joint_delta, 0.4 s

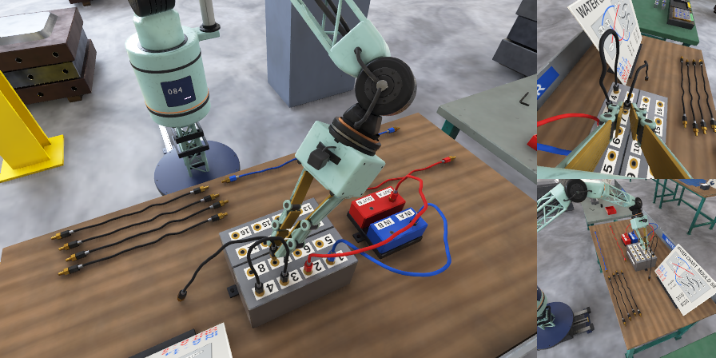R joints -13 61 58 -39 69 111, 1056 32 174, 9 -58 -81, -99 -16 1, 16. Torso joints 153. Base. Camera 1355 -116 721, -63 26 -73, 41 91 -3

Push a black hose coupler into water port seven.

R500505502499494505484 B500500500
